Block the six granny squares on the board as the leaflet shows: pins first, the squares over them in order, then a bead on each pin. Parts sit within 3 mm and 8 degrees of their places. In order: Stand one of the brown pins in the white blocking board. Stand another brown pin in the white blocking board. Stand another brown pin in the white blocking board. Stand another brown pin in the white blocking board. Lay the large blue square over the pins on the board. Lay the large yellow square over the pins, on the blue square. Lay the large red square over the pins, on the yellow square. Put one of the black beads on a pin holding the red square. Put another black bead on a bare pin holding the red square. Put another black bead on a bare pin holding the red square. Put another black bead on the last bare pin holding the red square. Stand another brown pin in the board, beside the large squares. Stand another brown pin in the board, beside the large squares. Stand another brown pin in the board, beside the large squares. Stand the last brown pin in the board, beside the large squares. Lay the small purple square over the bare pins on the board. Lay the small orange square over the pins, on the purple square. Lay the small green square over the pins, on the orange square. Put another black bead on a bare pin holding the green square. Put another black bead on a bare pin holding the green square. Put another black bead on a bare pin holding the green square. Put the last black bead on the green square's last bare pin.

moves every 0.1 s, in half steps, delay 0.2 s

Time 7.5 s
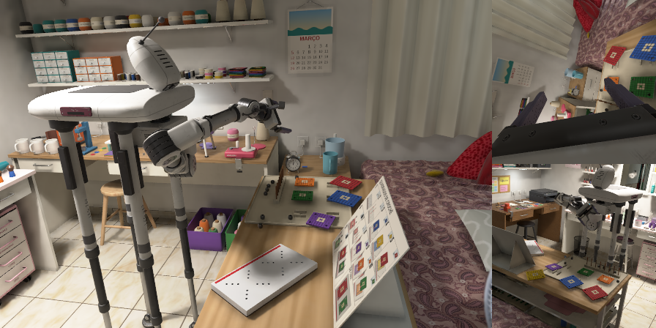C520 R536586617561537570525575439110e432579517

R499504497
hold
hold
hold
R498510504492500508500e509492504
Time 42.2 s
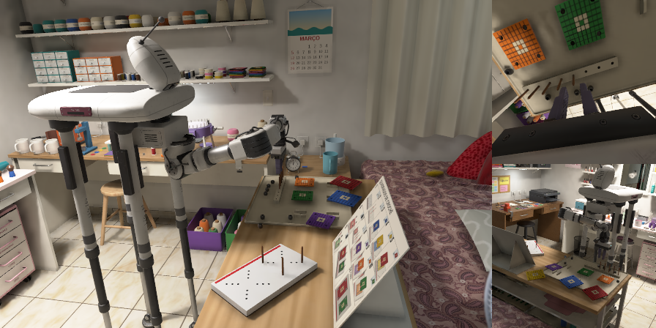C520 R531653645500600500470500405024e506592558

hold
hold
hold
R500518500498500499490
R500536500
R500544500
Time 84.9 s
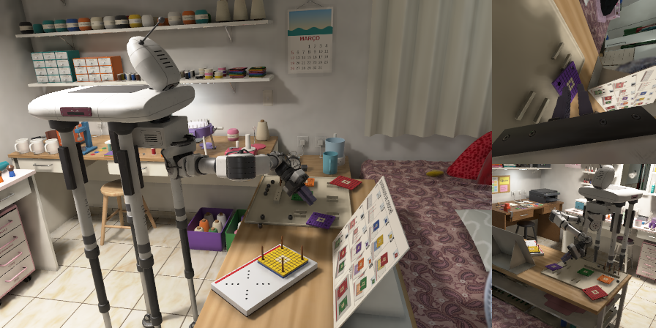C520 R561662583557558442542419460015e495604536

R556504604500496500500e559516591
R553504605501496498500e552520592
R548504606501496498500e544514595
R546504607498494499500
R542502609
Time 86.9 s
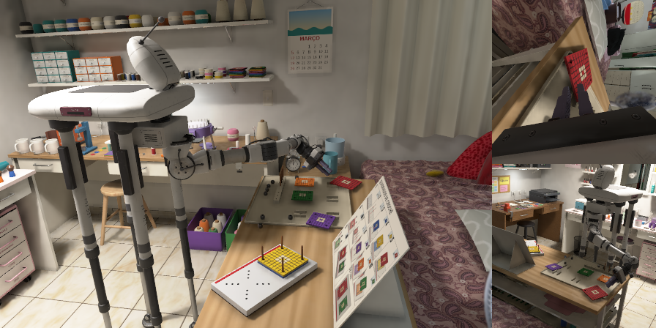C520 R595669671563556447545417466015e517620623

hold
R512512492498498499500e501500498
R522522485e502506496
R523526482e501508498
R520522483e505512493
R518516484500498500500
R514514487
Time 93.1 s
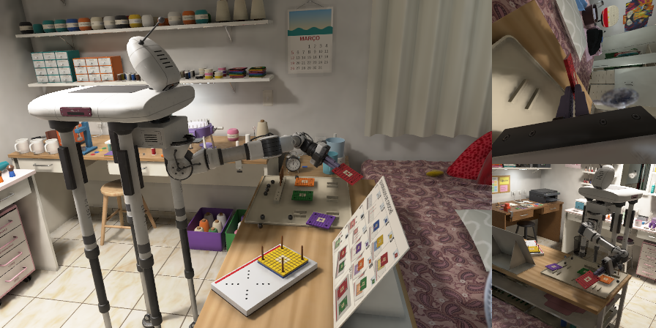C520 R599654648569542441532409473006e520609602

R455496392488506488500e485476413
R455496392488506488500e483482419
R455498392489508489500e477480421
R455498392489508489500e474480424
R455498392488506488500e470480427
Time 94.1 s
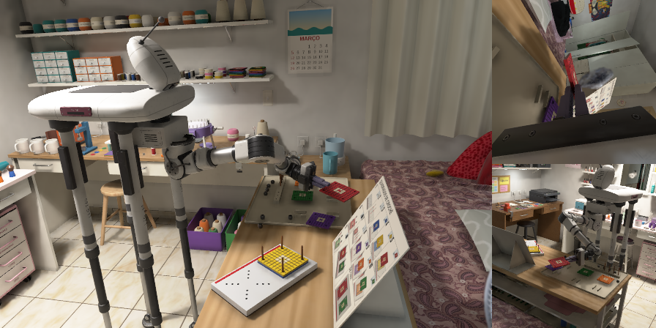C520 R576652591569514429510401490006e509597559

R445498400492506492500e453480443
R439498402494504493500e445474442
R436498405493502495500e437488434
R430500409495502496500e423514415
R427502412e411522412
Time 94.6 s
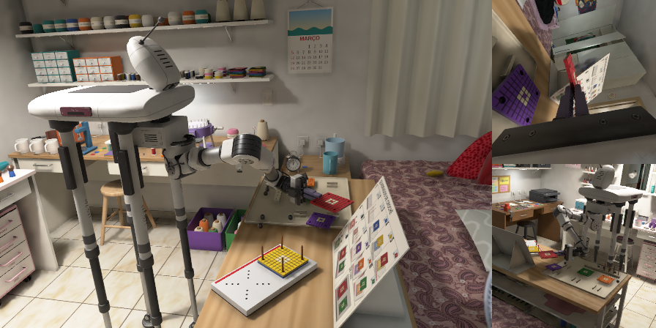C520 R562651564567503426502400498006e496591543

R425500416e397522415
R422500417e380528418
R422500417e364532422
R422500419e352534435
R422500419e341532450
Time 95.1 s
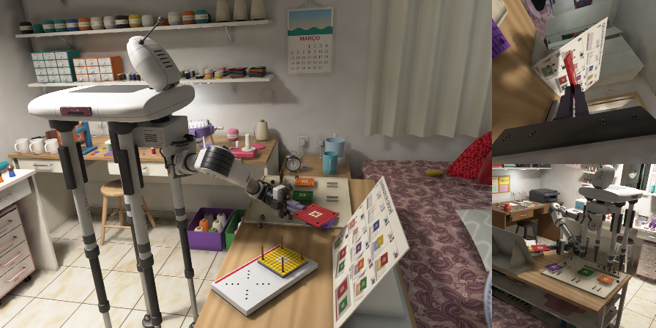C520 R543651541566501425500400499006e471595521

R422500419e333530468
R422502419e334518486
R425506422e352504504
R441516440e398498511
R463524460
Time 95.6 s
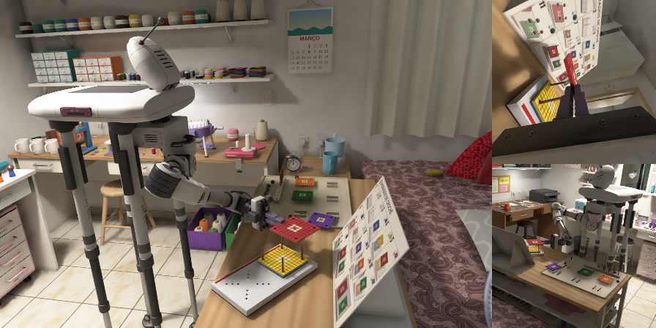C520 R523651519566500425500400499006e429603509

R483518480
hold
R498500499
hold
hold
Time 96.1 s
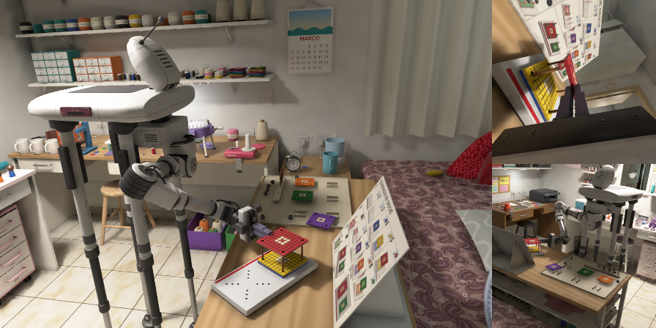C520 R514654509567500425500400500006e413603511

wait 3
R500508500500502500500
R500514500501502503500
R501518498
R501516498
R500514500
R499514502
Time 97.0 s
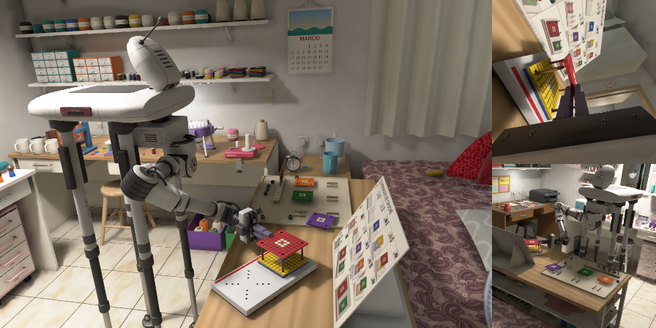C520 R514657509566501425501400499006e414604510

hold
hold
hold
R501512498504500502500
R501522498507500503500
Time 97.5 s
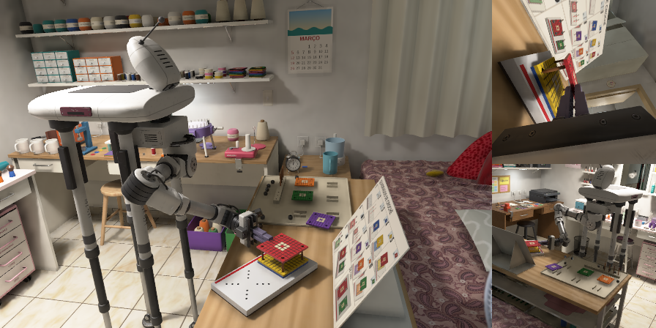C520 R514659509566501425501400499006e415607510

R500526500510500507500
R500524500512500512500e501490503
R500518500512500512500e503480503
R500512500509500508500
hold
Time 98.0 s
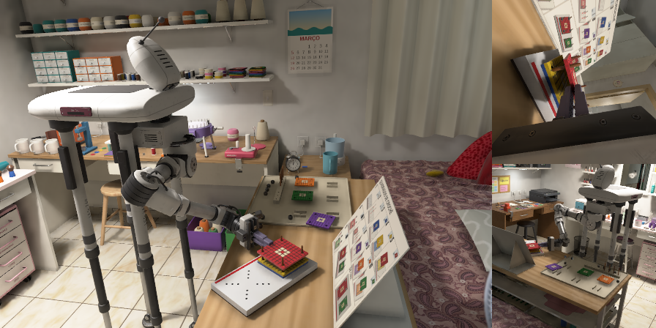C520 R514664509565510425506400492006e415607510

R500502500
hold
hold
R500500500500500500514
R500500500500500500511
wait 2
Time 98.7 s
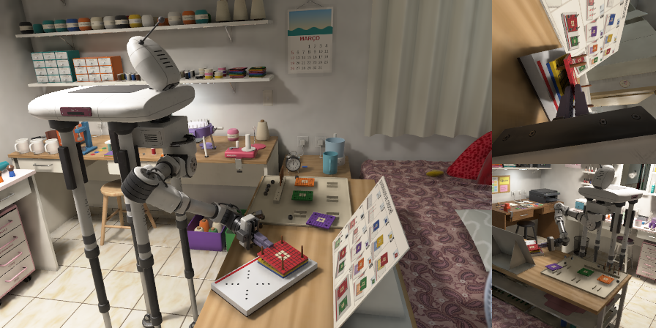C520 R514666509565515426510401488006e415605510

hold
hold
R500500500503500503500
R500502500511500509500
R501502498517500516500e481470509
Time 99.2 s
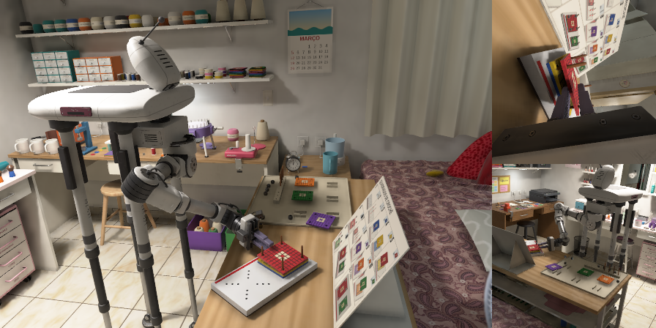C520 R514666509565516426510401488017e415605510

R501502498524500521500e469468513
R501502498527500524500e468470514
R501500498528500525500e472474514
R500500500527498523500e470480513
R499502502524498521500e476488509
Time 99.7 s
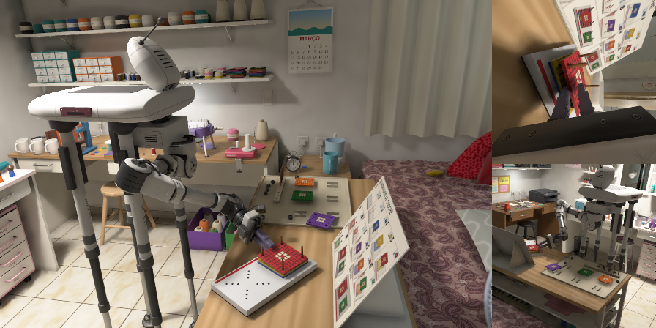C520 R514667509560540431527408470016e410599512

R498504504519500517500e487494505
R498504506511500509500
R492506508505500504500
R489506511
R492504509
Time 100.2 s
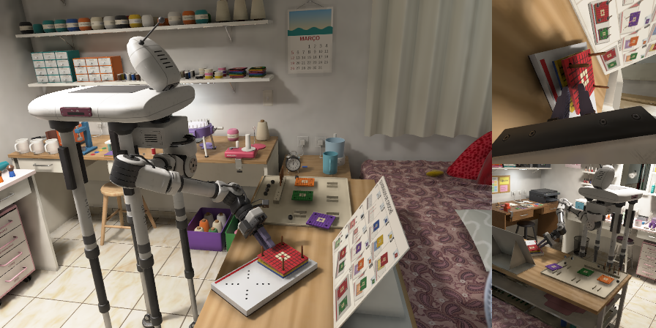C520 R514667510553559439539419456017e405595515

R496502505
hold
hold
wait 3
R492476509501500498500e482494507
R487456521503502499500e468500508
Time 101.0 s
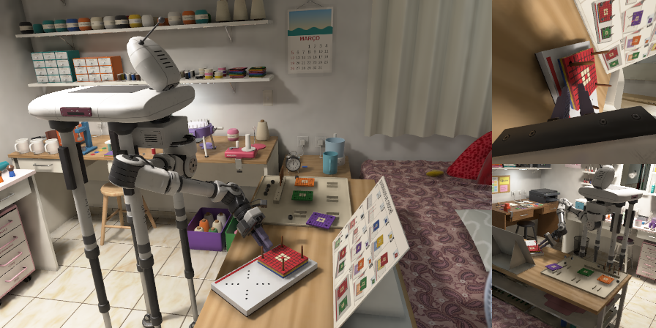C520 R512668511553559440539420456017e405596515

R491456527507510499500e488502502
R502472531514520497518
R508486538519528497500
R508494543520532498500
R507500544522534499500
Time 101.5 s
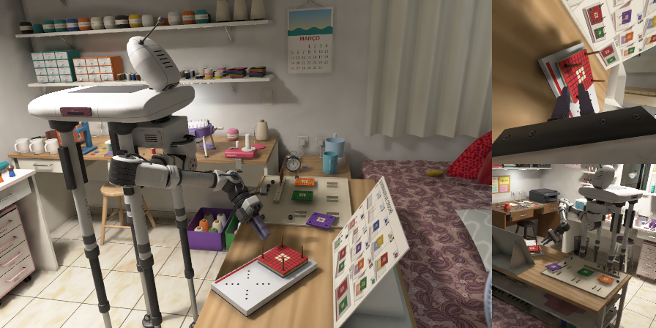C520 R511660518548563439533423446017e403595515

R508504543523534497500e570510484
R510506543523532497500e568510488
R507506544522532499500
R509506545524534499500
R506506546525534498500
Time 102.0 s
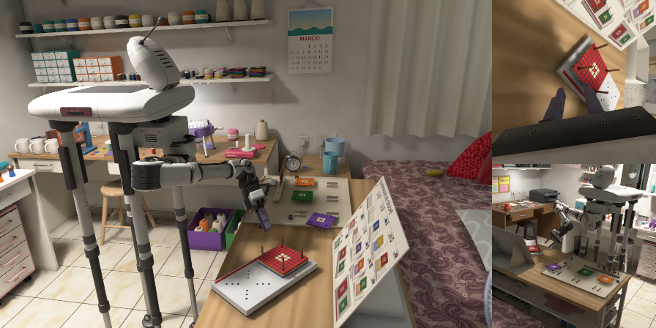C520 R513660529532575442512436424035e421598511

R506506548523534497500
R505506550522532499500e553494503
R505506550522532499500e548472510
R502506551523534497500e539488506
R499506554523534497500e538510503
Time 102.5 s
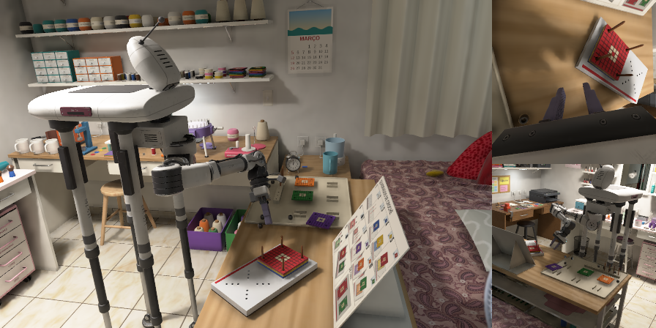C520 R514661542516586452486453413035e437602509

R498506556525532498500e533514503
R495506559524532499500e529488508
R492506560522534499500e525482508
R491504561523534497500e522498505
R491504561523532497500e518516499
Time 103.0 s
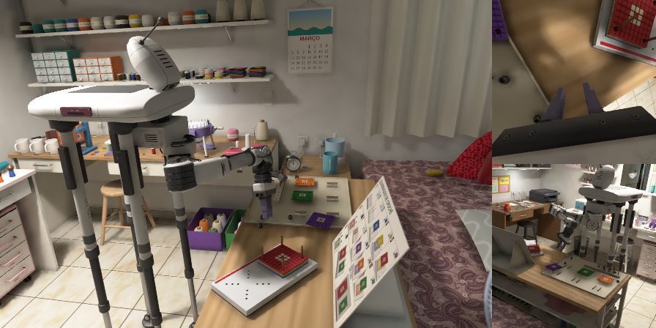C520 R513663557505594468458472413035e446600511

R491506561525532498500e514522497
R490508563525532498500e513522499
R490510563523534497500
R489512561522532499500
R491518551520526500500
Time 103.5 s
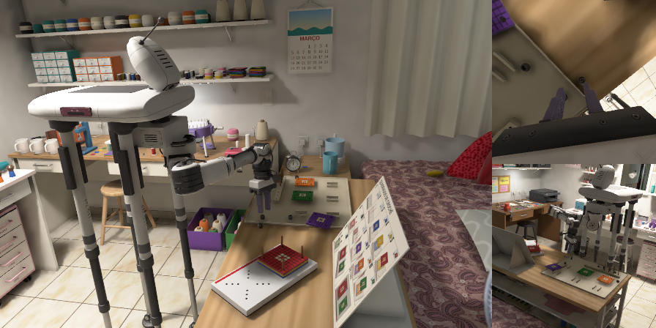C520 R510664574500599487433491426035e451603511

R493522536513518499500
R496516520507510499500
hold
hold
hold
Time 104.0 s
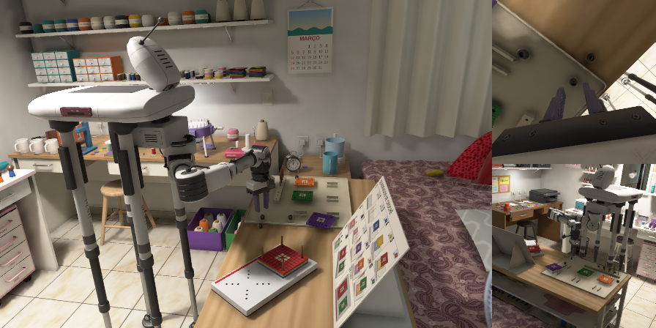C520 R509668583500600499421500439035e454608511

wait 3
R503518499501508498500
R505536498501514498500
R503544497500512500500
R503538499500506500500
R500524500
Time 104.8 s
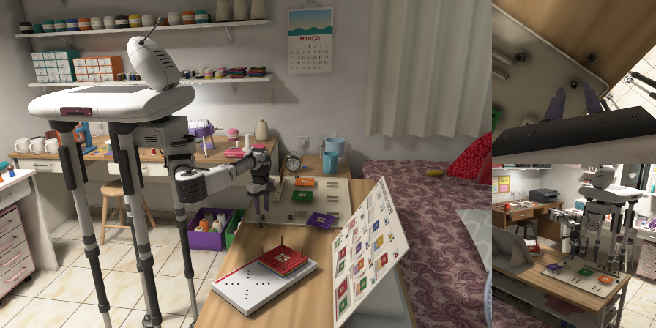C520 R509672583501600500418501443035e454610511

R500508500
hold
R501500498500500500482
hold
R500500500
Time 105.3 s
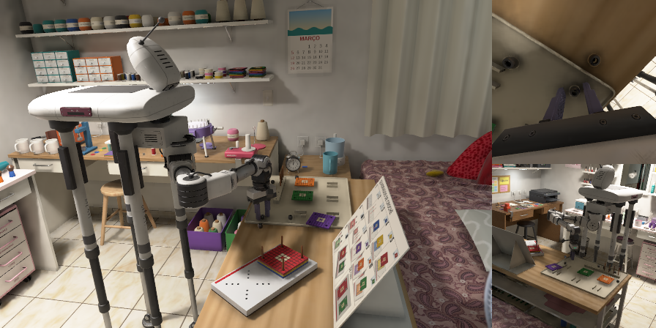C520 R509677583501600500416501445035e454613511

hold
hold
hold
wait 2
R500478500e499484502
R499456493e487472499
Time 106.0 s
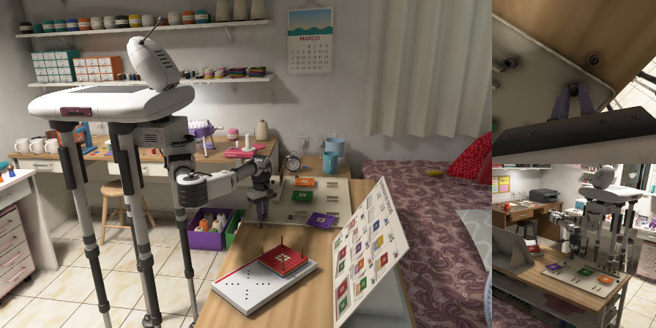C520 R509677583500600500416500446018e454613511

R496448464e457472493
R493454430
R490460402
R487466392
R490470387
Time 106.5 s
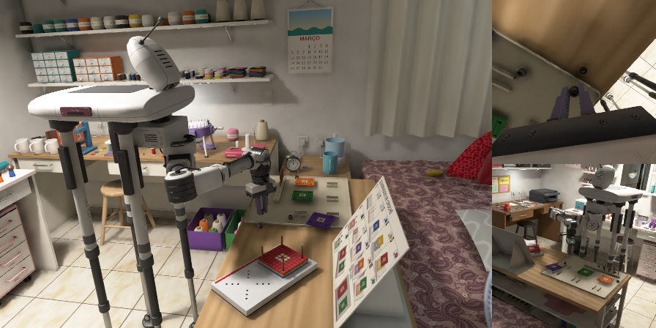C520 R508667573501600500416501445018e446608509

R494472387499500502500e428498500
R500474387e445494502
R505476387e457494503
R512478385
R518478386
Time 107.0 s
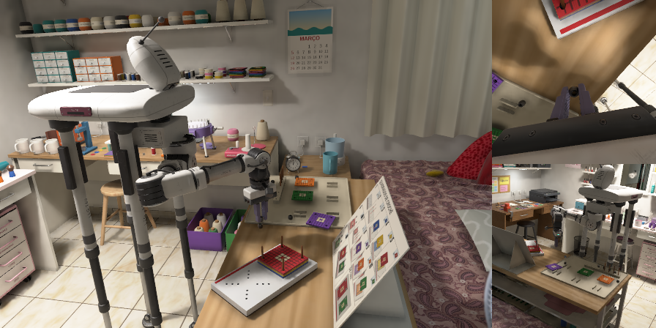C520 R507659543500600501416501445018e425609508

R522478388
R526480387e515490500
R530480389
R532482390
R532486390497500501500
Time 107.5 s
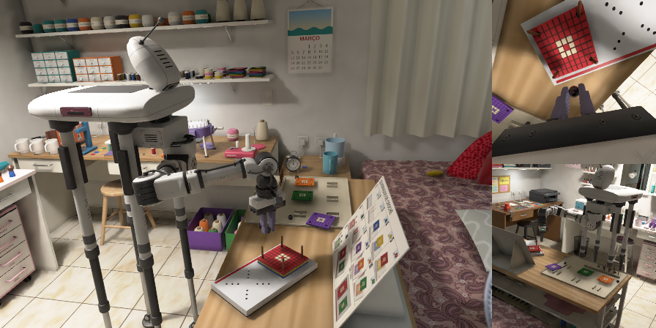C520 R513653513500600501416501445018e422609508

R530492393e546492500
R524500413e541494500
R518508438e528498501
R512508468e515506500
Re509502499
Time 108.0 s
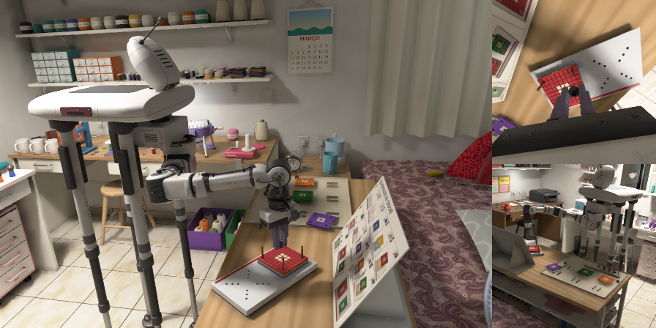C520 R520651487500600501416500445018e432607508

hold
hold
hold
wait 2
R502516501
R503530499
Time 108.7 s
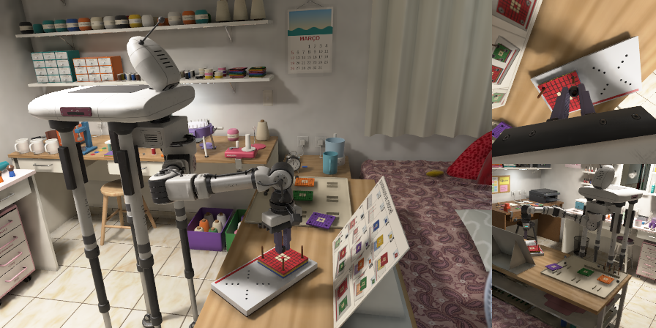C520 R521652485500600500416500445018e434608508

R503532499
R502526501
R501522503
R498520504
R498518506
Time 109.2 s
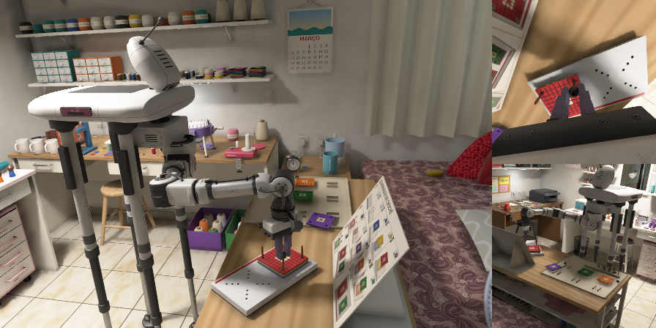C520 R521658485500600500416500445018e434611508

R498516506
hold
R498506499
R501516498e500498500
R501528498e503506499
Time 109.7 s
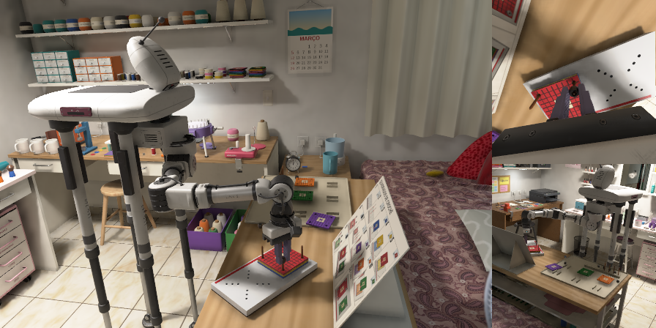C520 R521662486500600500416500445018e433614507

R501530498
R501524498
R500512500
hold
R500500500
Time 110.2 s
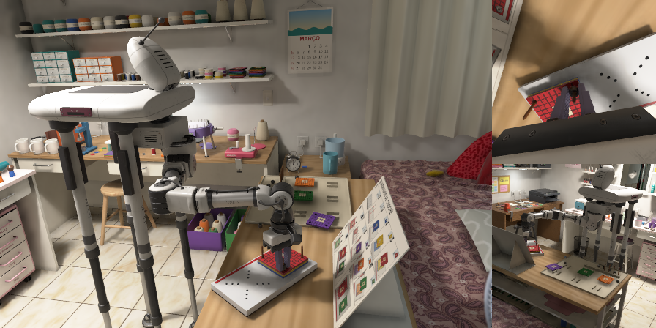C520 R521668485500600500416500445018e433616507

hold
hold
R500500500500500500514
hold
hold
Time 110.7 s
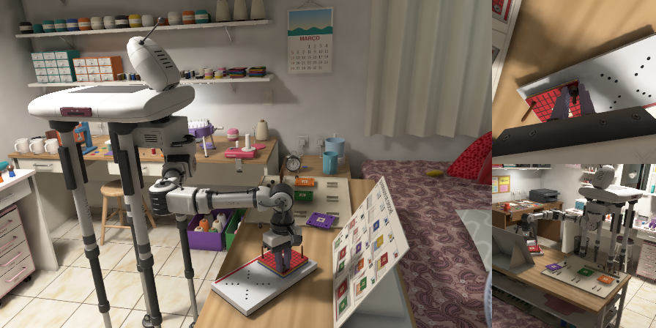C520 R521668485500600500416500445018e433616507

hold
hold
hold
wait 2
R500476500
R501452503
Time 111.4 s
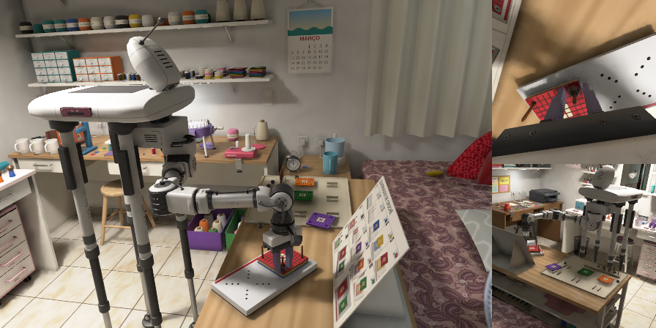C520 R521668485500600500416500445032e433616507

R497438516500502500500
R494442534500506500505e488466503
R488454564500510500500e477470503
R483470591500514500500e471480503
R481484605500516500500e473490502
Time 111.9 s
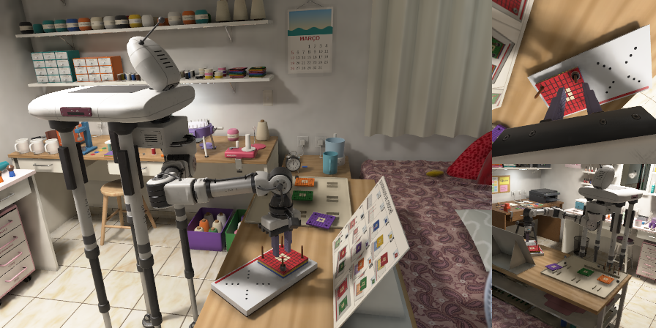C520 R520656490500600500415500448032e432611508

R482492608502518501497e478492501
R482500608503516499500e484494502
R482502610503516499500e488496502
R482504610503518499500e493494501
R482506610502518501500e504490502
